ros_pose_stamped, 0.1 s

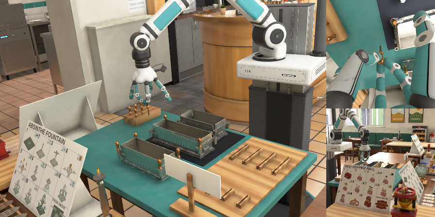R 539 -335 1010, -1 0 -100, 96 28 -1, 7, tips 0 -10 145, 90 -29 145, 7 10 146, -7 10 146, -90 -29 145. Base. Camera 1520 599 1497, -70 -61 -37, -62 78 -9
pose: {position: {x: 0.5393, y: -0.3353, z: 1.0097}, orientation: {x: -0.599, y: -0.801, z: 0.004, w: 0.003}}
gripper: {position: 0.0071}
thumb: {thumb_x: 0.0000, thumb_y: -0.0100, thumb_z: 0.1454}
index: {index_x: 0.0898, index_y: -0.0291, index_z: 0.1452}
middle: {middle_x: 0.0071, middle_y: 0.0103, middle_z: 0.1457}
ring: {ring_x: -0.0072, ring_y: 0.0098, ring_z: 0.1459}
little: {little_x: -0.0895, little_y: -0.0290, little_z: 0.1449}
base: {forward: 0.0000, left: 0.0000, turn_left: 0.000}

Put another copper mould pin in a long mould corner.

pose: {position: {x: 0.5767, y: -0.2995, z: 1.0096}, orientation: {x: -0.564, y: -0.826, z: -0.001, w: 0.000}}
gripper: {position: 0.0072}
thumb: {thumb_x: 0.0000, thumb_y: 0.0136, thumb_z: 0.1276}
index: {index_x: 0.0896, index_y: -0.0289, index_z: 0.1453}
middle: {middle_x: -0.0064, middle_y: -0.0084, middle_z: 0.1303}
ring: {ring_x: 0.0063, ring_y: -0.0088, ring_z: 0.1305}
little: {little_x: -0.0891, little_y: -0.0289, little_z: 0.1451}
base: {forward: 0.0001, left: -0.0002, turn_left: 0.000}
